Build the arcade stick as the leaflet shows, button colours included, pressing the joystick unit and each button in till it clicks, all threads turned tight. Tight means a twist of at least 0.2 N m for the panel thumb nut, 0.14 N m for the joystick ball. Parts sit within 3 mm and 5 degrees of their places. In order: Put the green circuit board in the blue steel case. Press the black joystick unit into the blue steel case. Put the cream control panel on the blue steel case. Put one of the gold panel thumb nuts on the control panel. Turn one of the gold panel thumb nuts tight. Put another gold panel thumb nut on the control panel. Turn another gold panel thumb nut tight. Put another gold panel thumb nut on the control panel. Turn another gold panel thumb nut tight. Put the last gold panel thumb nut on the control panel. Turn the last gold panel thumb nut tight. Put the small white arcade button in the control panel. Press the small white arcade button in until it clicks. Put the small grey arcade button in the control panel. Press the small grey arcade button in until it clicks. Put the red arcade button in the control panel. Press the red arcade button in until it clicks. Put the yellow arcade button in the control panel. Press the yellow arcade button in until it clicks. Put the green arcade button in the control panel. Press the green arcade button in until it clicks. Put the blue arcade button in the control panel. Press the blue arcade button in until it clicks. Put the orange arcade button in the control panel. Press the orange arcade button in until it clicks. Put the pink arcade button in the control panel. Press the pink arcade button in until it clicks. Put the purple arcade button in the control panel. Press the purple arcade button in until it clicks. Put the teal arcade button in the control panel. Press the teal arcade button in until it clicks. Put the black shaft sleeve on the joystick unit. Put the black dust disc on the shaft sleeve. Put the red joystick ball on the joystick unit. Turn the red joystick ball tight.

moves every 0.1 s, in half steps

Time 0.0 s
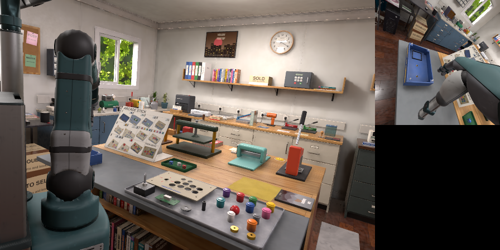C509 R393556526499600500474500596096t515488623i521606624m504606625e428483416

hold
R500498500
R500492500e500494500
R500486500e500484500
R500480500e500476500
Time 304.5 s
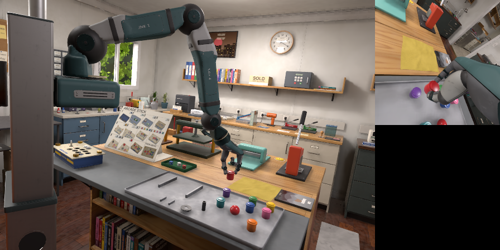C509 R550581491501600500596499528016t515525624i515568625m507544564e498444472

R399498551499482502500
R401498552499482502500
R399498551500482500500
R399498551500480500500
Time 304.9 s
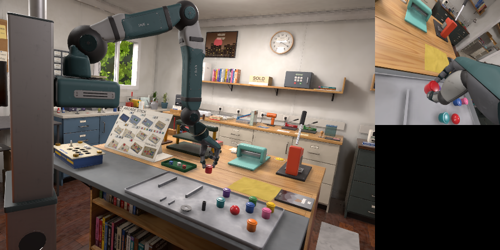C509 R529580501500600500591500541016t515525624i515568625m507545562e493440481

R398498553499478502500
R398498553499476502500
R398498553500476500500
R399496551502474501500
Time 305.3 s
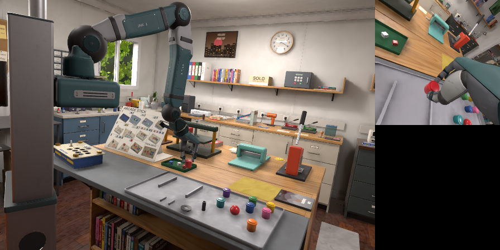C509 R507580511500600500583500556016t515525624i515568625m507545562e486439493

R398496553502474501500
R398496553501472502500
R397498553499470502500
R397498553500468500500
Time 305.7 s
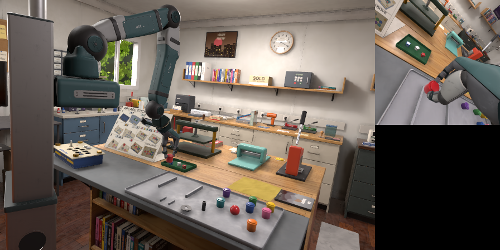C509 R488579520500600500571500570016t515525624i515568625m507545562e475438505

R397496553500466500500
R397496553502466501500
R397498553502466501500
R395498552499466502500
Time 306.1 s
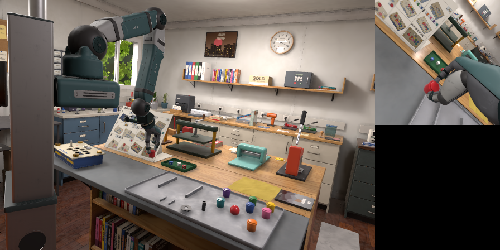C509 R464578532501600500549500587016t515525624i515568625m507545562e460438517

R395496552499466502500
R395496552501466502500
R395496550502468501500
R393496549502468501500
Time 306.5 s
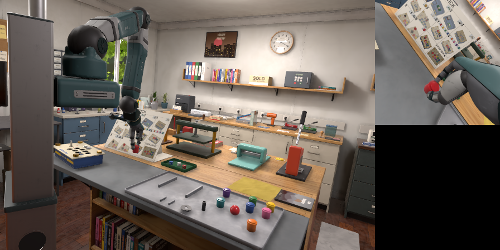C509 R445577541500600500528500596016t515525624i515568625m507545562e442437523

R394496548499468502500
R393496545499468502500
R391496544502470501500
R391496543502470501500
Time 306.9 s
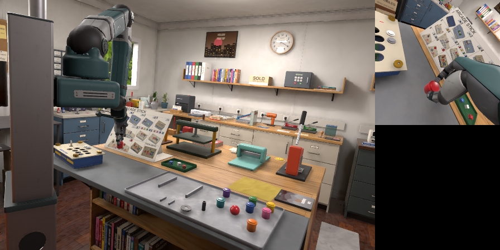C509 R421577552500600500502500600016t515525624i515568625m507545562e424436525

R390496540499472502500
R389496538499474502500
R391494536499474502500
R390494534502476501500
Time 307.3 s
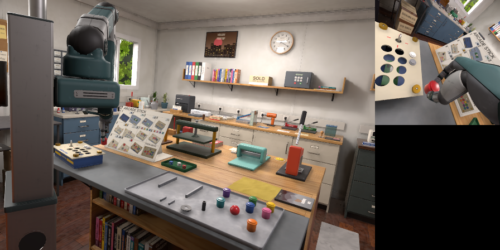C509 R398576560500600500482500598016t515525624i515568625m507545562e408435524

R390496534502476501500
R390496532500478500500
R395498531499480502500
R402504527501482502500
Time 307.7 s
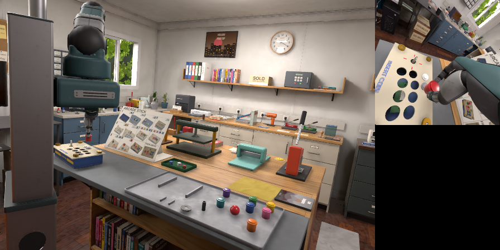C509 R378575566500600500467500594016t515525624i515568625m507545562e396437522

R421516520502486501500
R442528514500490500500
R464538508t500511498
R482540503
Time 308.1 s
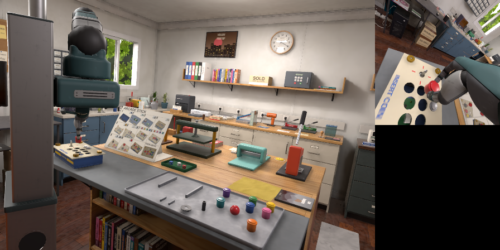C509 R363581571500600500458500591016t515525624i515568625m507545562e389444522

R494526500502500501500
hold
hold
R501498498500500500500
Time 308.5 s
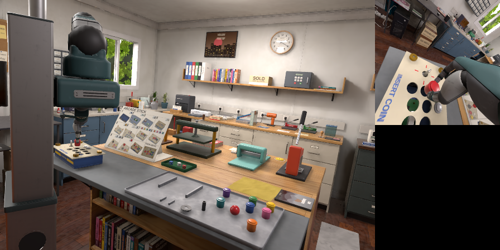C509 R362584571500600500458500591016t514525624i515568625m507545562e388447523

R500500500
R500506500
R501512498
R501514498
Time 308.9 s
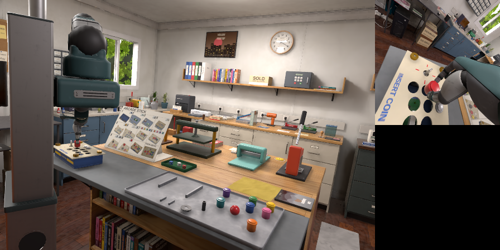C509 R362586571500600500458500591016t514525624i515568625m507545562e388449523

R500514500
R500514500
R500512500
R500508500
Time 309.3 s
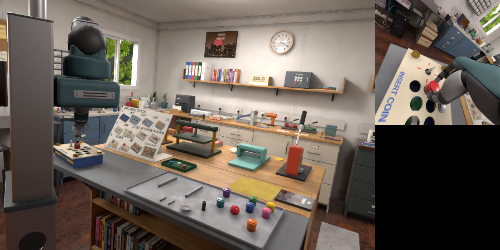C509 R362589571500600500458500591016t514525624i515568625m507545562e387451524

hold
hold
hold
R501508498t501521494i503480494m500500502
R501516498t503533487i505469487
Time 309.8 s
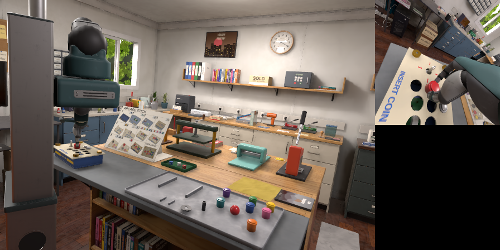C509 R362590571500600500458500591016t514525624i515567625m507545563e387452524

R500516500t505539483i507463483m500500501
R499512502t504530489i504471489
R500508500t503509498i498488497
Rt502498501i499501500
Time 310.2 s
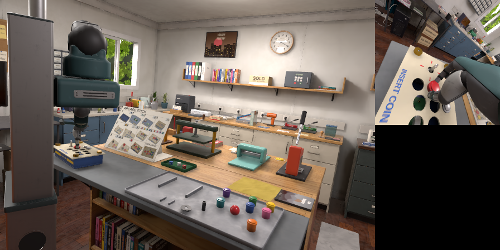C509 R362593571500600500458500591015t514526624i515568625m507545564e387455525

Rt500496500i500503500
Rt500496500i500504500
hold
Ri500501500m500500501
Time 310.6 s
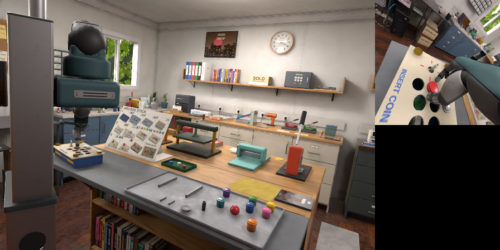C509 R362593571500600500458500591022t514522624i515572625m507545564e387455525

Rt501499500i500501500m500499505
Rm500500506
Rm500500506
Rm500500506
